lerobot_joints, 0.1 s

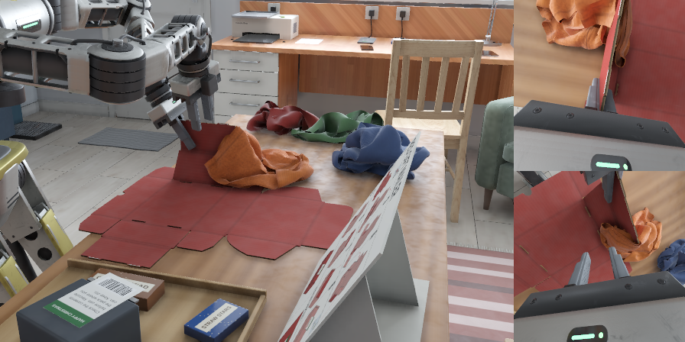R joints 82 11 -82 91 81 -78 -70, 435 79 180, 8 29 -95, 51 81 29, 35. L joints 87 61 -119 134 31 -60 74, 392 199 86, 53 -10 -84, -30 -95 -8, 2. Torso joints 416. Base. Camera 579 -1168 534, -2 93 -35, 100 2 1
{"right_j1.pos": 81.8, "right_j2.pos": 10.9, "right_j3.pos": -82.3, "right_j4.pos": 90.8, "right_j5.pos": 80.7, "right_j6.pos": -78.5, "right_j7.pos": -69.7, "right_grip.pos": 32, "left_j1.pos": 87.2, "left_j2.pos": 61.4, "left_j3.pos": -119.1, "left_j4.pos": 134.2, "left_j5.pos": 30.8, "left_j6.pos": -60.1, "left_j7.pos": 74.4, "left_grip.pos": 2, "t1.pos": 416.1, "forward.pos": 0.0, "left.pos": 0.0, "turn_left.pos": 0.0}

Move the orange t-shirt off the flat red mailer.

{"right_j1.pos": 83.3, "right_j2.pos": 5.7, "right_j3.pos": -83.0, "right_j4.pos": 85.4, "right_j5.pos": 80.7, "right_j6.pos": -79.1, "right_j7.pos": -78.6, "right_grip.pos": 32, "left_j1.pos": 86.8, "left_j2.pos": 56.0, "left_j3.pos": -119.2, "left_j4.pos": 135.0, "left_j5.pos": 28.9, "left_j6.pos": -68.8, "left_j7.pos": 75.0, "left_grip.pos": 0, "t1.pos": 416.1, "forward.pos": 0.0, "left.pos": 0.0, "turn_left.pos": 0.0}
